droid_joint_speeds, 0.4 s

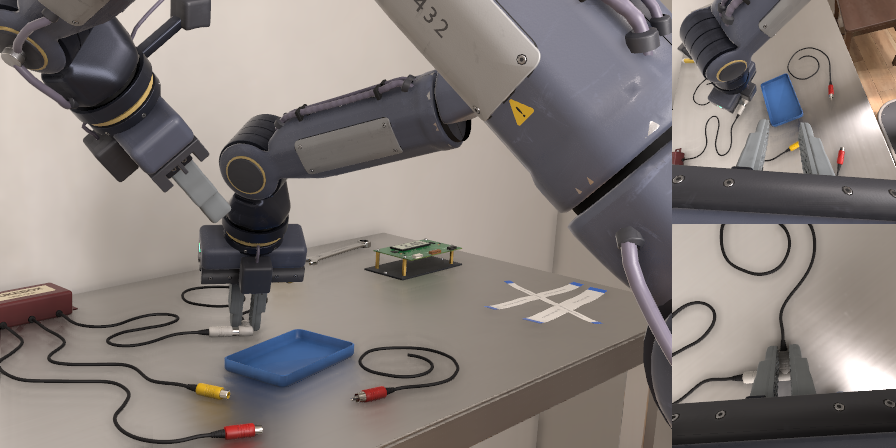R joints -18 83 -20 31 -23 56 59, 750 -100 16, 36 -25 -90, -56 -83 1, 10. L joints 1 43 2 70 29 64 57, 600 86 202, 9 -72 -68, -93 19 -32, 30. Torso joints 540. Camera -54 620 361, 67 -72 -21, -73 -69 4

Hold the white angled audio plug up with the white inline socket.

[-0.05, -0.26, 0.05, 0.28, 0.02, -0.11, -0.11, 1.00, -0.06, 0.11, 0.00, -0.12, 0.00, -0.02, 0.05, 0.73, 0.000]
